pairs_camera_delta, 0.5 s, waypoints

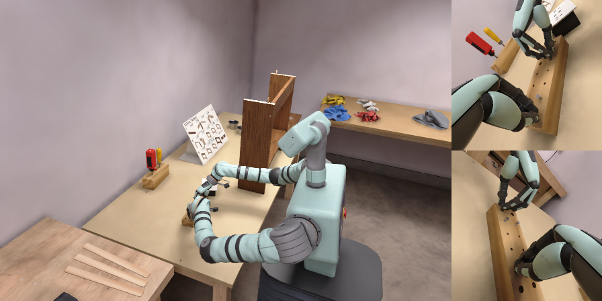R -130 266 1633, -18 90 40, -85 6 -52, 0, tips 12 34 104, 17 39 104, 3 46 106. L -162 322 1528, -12 80 58, 48 56 -67, 0, tips 13 -35 104, 18 -42 104, 4 -48 105. Base. Camera 1787, 4 -88 -47

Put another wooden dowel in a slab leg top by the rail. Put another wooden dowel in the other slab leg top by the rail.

R: position x=+8 y=-39 z=-24 rotation rx=+0.0 ry=-0.1 rz=+0.0 thumb thumb_x=+1 thumb_y=+7 thumb_z=-2 index index_x=+1 index_y=-3 index_z=-1 middle middle_x=+1 middle_y=-6 middle_z=-2 | L: position x=+8 y=-40 z=-23 rotation rx=+0.0 ry=+0.0 rz=+0.0 thumb thumb_x=+0 thumb_y=-5 thumb_z=-2 index index_x=+0 index_y=+1 index_z=+0 middle middle_x=+0 middle_y=+3 middle_z=-2 | base forward=+0 left=+0 turn_left=+0.0
